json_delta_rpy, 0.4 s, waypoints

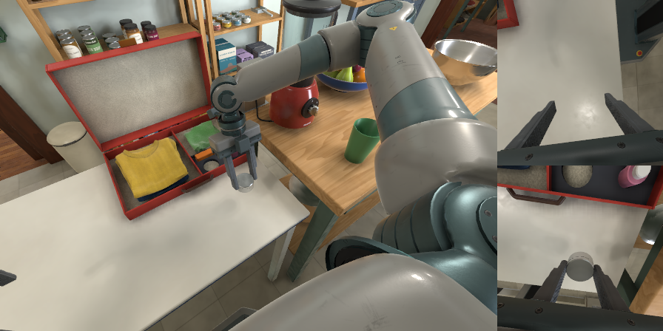R 457 -252 94, -27 0 -96, 1 -100 0, 53. L 425 294 142, 0 0 -100, -100 -1 0, 100. Base. Camera 120 -42 625, 54 -36 -76, -55 -83 0

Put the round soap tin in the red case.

{"right": {"position": {"x": 161.2, "y": 32.2, "z": -7.2}, "rotation": {"roll": 0.0, "pitch": -0.4, "yaw": 0.0}, "grip": 0.37}, "left": {"position": {"x": -0.3, "y": 0.1, "z": 0.0}}}
